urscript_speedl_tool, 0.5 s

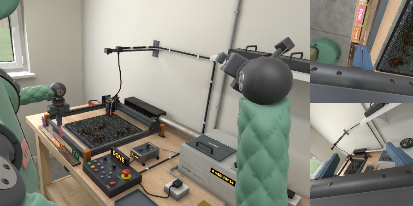R 233 114 617, 13 10 99, 90 40 -16, 110. L -509 640 1259, -2 100 2, 73 0 68, 0. Base. Camera 790, 3 35 94, 100 -8 0

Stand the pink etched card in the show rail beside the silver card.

speedl(in_tool([0.000, 0.000, 0.000, 0.00, 0.00, 0.00]), a=5) # right
rq_move(0) # right
speedl(in_tool([0.057, -0.004, 0.021, -0.01, 0.68, 0.00]), a=5) # left
rq_move(255) # left
set_base([0.000, 0.000, 0.000])
